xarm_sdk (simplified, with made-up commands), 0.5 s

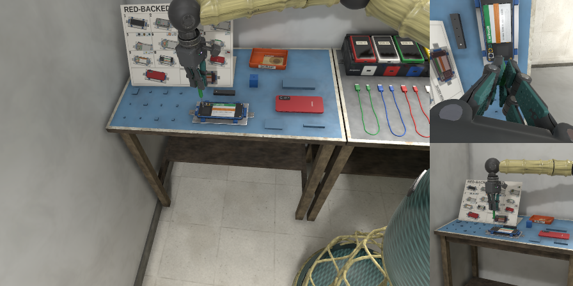R 834 3 976, -1 -1 -100, -27 96 0, 6. Base. Camera 271 425 1585, 46 -37 -81, -72 -69 -9
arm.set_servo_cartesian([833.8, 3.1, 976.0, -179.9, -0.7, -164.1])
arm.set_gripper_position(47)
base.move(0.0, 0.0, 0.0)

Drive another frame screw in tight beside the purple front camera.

arm.set_servo_cartesian([828.3, 30.2, 970.1, -180.0, -0.3, -135.7])
arm.set_gripper_position(0)
